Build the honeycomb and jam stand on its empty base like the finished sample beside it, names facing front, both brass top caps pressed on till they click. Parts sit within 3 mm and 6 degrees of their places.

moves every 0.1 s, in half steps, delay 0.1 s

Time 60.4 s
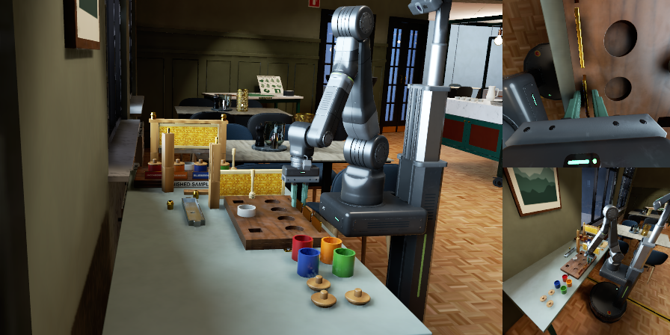C513 R543618636500600500402500481021e577474646

R500458504
R495434520
R488420542500500500505
R481430573
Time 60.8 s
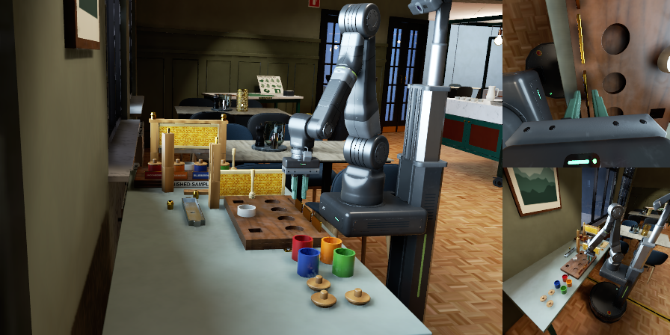C513 R542607638500600500402500480021e589469660

R474450597
R467468609
R465482615
R467492617
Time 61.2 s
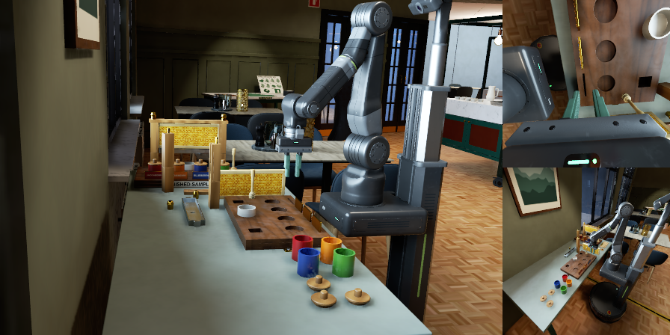C513 R536597660500600499402500481026e595468669

R467498617
R467502617502498500500
R465504619
R465504619
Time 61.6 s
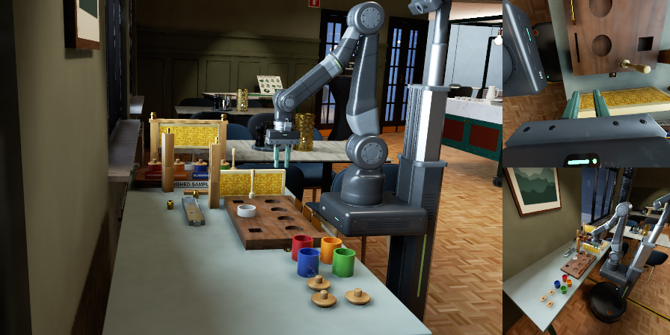C513 R528596685500600499402500480026e587469672

R467504619
R467504617
R467506617
R465506619
